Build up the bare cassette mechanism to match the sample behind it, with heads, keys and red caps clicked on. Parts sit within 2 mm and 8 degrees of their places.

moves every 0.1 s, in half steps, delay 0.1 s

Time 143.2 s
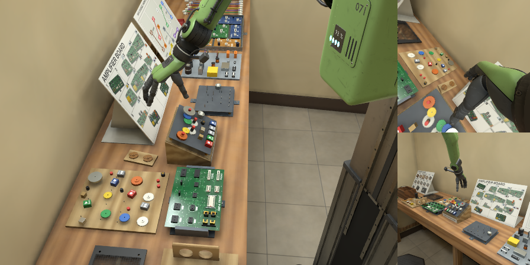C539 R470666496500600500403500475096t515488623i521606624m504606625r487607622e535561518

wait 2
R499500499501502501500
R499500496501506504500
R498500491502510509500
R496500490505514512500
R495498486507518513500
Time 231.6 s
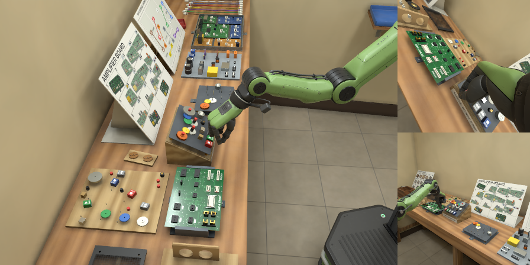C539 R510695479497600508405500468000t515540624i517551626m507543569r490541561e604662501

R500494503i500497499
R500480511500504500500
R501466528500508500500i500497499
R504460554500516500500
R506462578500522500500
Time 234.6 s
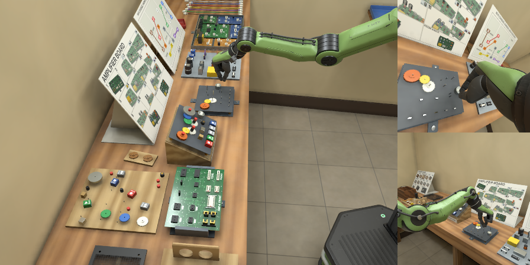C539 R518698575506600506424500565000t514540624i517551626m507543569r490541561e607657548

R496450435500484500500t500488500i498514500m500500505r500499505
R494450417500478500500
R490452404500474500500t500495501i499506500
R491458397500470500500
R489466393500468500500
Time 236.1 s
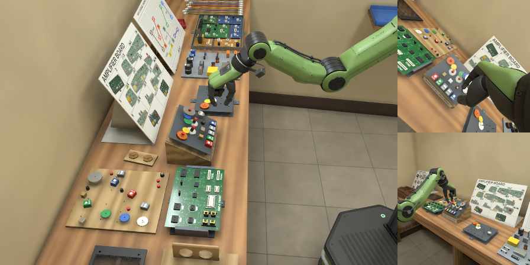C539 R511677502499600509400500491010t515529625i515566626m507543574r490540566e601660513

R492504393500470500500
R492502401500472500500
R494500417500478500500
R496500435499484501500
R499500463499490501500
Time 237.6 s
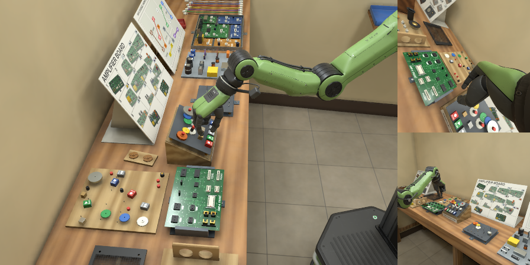C539 R497678469496600508408500461010t515529625i515565626m507543574r490540566e586654493

B562500502
B557500502
B547500501
B534500501
B519500500
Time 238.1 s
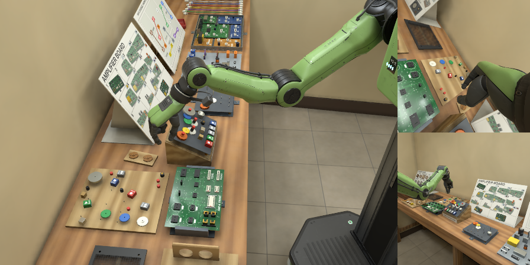C539 R466678462497600508408500461010t515529625i515565626m507543574r490540566e556654487

hold
hold
hold
hold
hold
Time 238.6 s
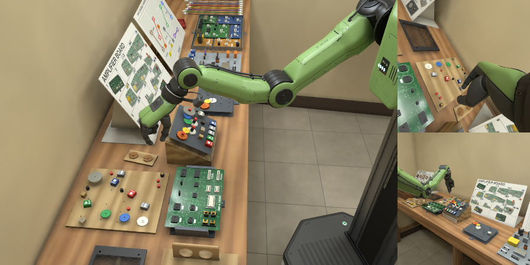C539 R463678461496600508408500461010t515529625i515565626m507543574r490540566e552654486

hold
hold
hold
R502510507500502500500
R504524513500504500500
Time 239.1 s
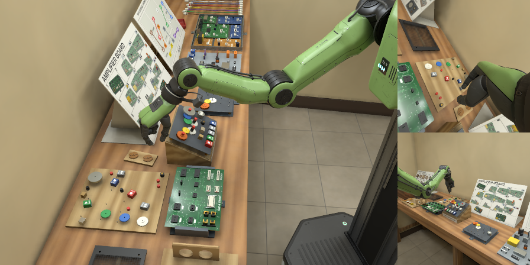C539 R462678461496600508408500461010t515529625i515565626m507543574r490540566e552654486

R504550513
R503572508500502500500
R503592506
R501596504500502500500
R500588503
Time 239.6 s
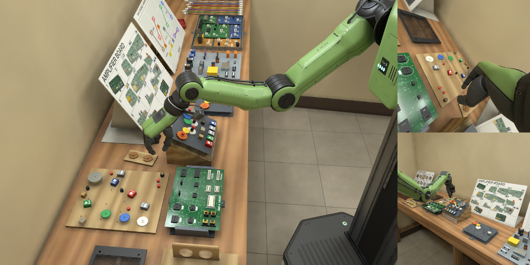C539 R463694464497600508407500463010t515529625i515565626m507543574r490540566e556660488

R500570503
R501552501
R500536500
R500518500
hold
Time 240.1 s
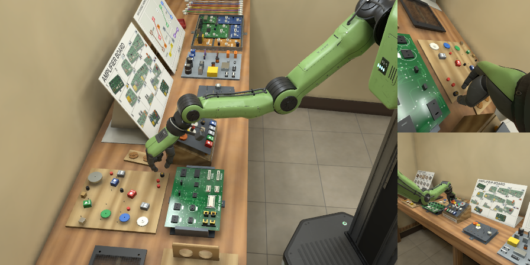C539 R463709464497600508407500464010t515529625i515565626m507543574r490540566e557661489

hold
hold
R501506493
R501514490500498500500
R503516491
R501514496
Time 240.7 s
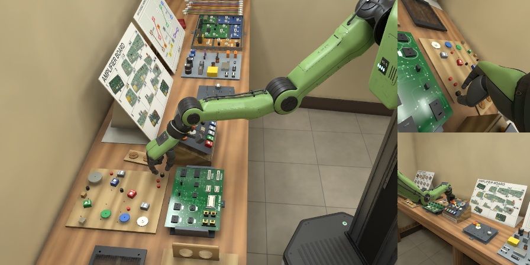C539 R463712463497600508407500463010t515529625i515565626m507543574r490540566e557661488

R501510499
R500506500
hold
hold
R500500500t500505500i500495500
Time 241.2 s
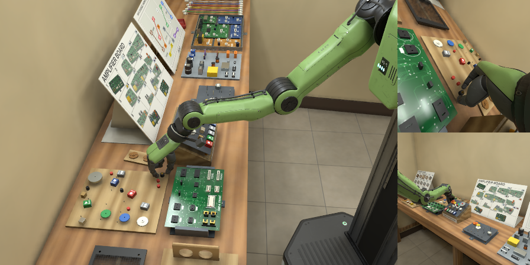C539 R463713463497600508407500463010t515529625i515565626m507543574r490540566e557661488

Ri500494500
Rt501505500i501494500
Rt500505500i501494500
Rt500505500i501494500
Rt500502499i500497499
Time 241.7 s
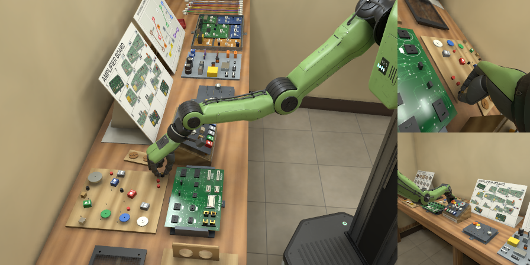C539 R463713463497600508407500463001t515535625i516559627m507543574r490540566e557661488

Rt501505498i501493497m500500498r500500498
Rm500500497r500500497
Rt501508498i501492498m500500497
Rm500500497r500500497
hold
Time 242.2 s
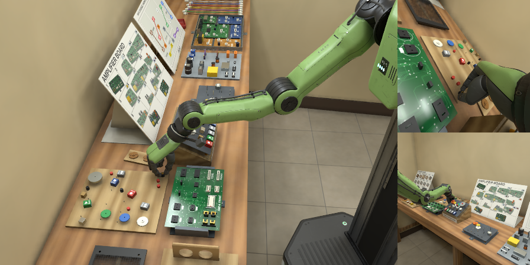C539 R463713463497600508407500463001t515535625i516558626m507543571r490540563e557661488

Rm500500497r500501498
hold
hold
R500496500
R500494500
R500488500
